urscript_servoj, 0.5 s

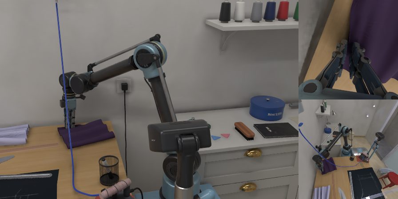R joints -45 20 116 3 88 -62, 730 488 834, -2 7 -100, -96 -28 0, 13. Camera -948 436 1636, 90 -21 -37, -22 -97 1
servoj([-0.7793, 0.3529, 2.0203, 0.0547, 1.5314, -1.0752])
rq_move(228)

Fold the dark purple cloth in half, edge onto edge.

servoj([-0.7783, 0.3505, 2.0166, 0.0553, 1.5319, -1.0763])
rq_move(161)
